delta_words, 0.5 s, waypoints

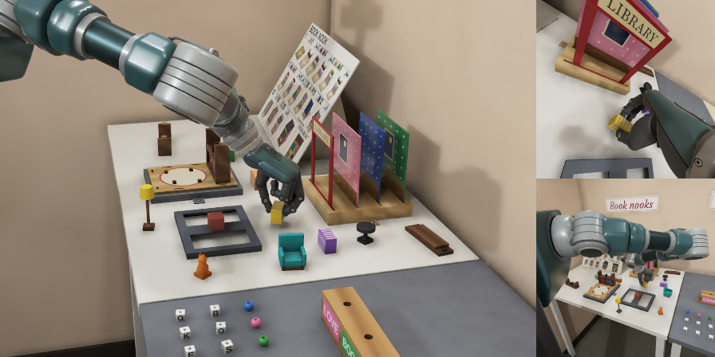R 28 622 1288, 0 100 0, 99 0 -10, 17, tips 15 30 124, 23 62 125, 6 61 125, -10 41 58, -21 41 53. Base. Camera 1462, 0 40 92, 100 -1 0

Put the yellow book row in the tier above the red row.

R left 42 up 59 away 83 ccw 9 close 15t502516495i499493498m500491496r499502498l500501498 B499500500
